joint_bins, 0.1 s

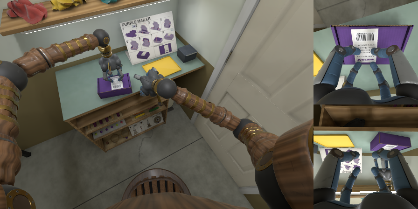R joints 52 40 -95 130 9 -79 -2, 662 -13 1033, 74 28 -61, 15 82 56, 60, tips 0 -40 179, 40 0 179, 0 40 179, -40 0 179. L joints 32 81 -98 75 82 -80 5, 803 186 948, 0 0 -100, -78 63 0, 51, tips 0 35 179, 34 0 178, -1 -36 180, -36 -2 180. Torso joints 414. Base. Head -7 57. Camera 108 -8 1645, 53 -7 -84, -13 -99 0

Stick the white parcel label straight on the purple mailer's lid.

128 128 128 128 128 128 128 78 128 128 128 128 128 128 128 128 128 128 128 128 130 129 128 134 128 127 131 44 128 125 128 123 128 128 128 128 128 128 128 128 128 128 128 128 128 128
